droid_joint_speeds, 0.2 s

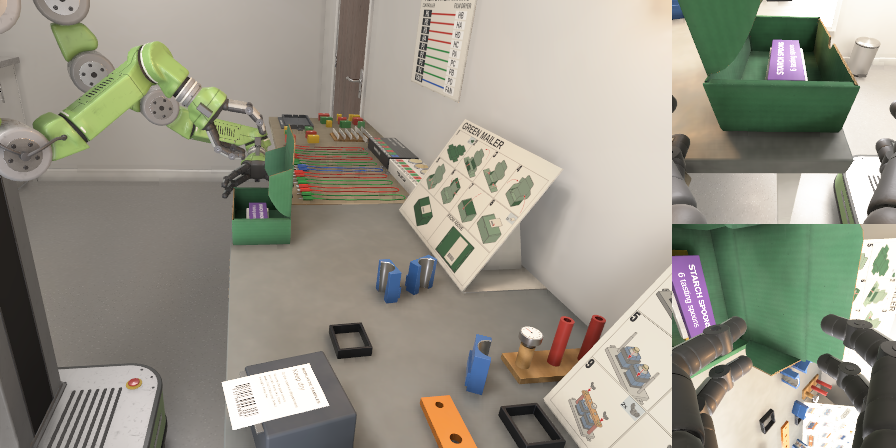R joints -40 -41 75 88 -2 -95 62, 505 -9 1071, 79 0 -62, 62 0 79, 58, tips 18 -37 146, 18 37 146, -18 37 146, -18 -37 146. L joints 21 15 33 26 115 -132 26, 525 132 893, 0 -95 -30, -100 0 0, 126, tips 18 88 138, 18 -88 138, -18 -87 139, -18 87 138. Torso joints 751. Base. Camera 502 -1075 1353, 18 89 -41, 98 -17 7

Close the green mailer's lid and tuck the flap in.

[0.23, 0.07, 0.12, -0.58, -0.68, 1.22, -0.32, 0.54, 0.000, 0.000, 0.000, 0.000, 0.000, 0.000, 0.000, 0.000, 0.000, 0.000, 0.000, 0.000, -0.36, -0.24, -0.09, 0.45, -0.14, 0.45, -0.03, 0.00, 0.000, -0.034, 0.012, 0.000, 0.041, 0.016, 0.000, 0.047, 0.017, 0.000, -0.042, 0.017, -0.002, 0.000, 0.000, 0.00]
